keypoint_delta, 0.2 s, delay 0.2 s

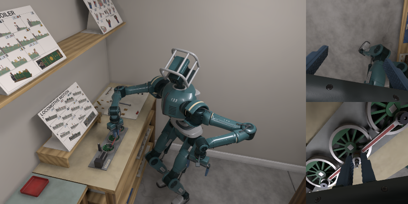R -239 1043 1189, 0 100 1, 68 -1 73, 16. L 300 1074 912, 0 100 0, -85 0 53, 110. Base. Camera 1107, 1 54 84, 100 -2 0

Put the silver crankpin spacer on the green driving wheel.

R500509500506500507494500494 L500500500
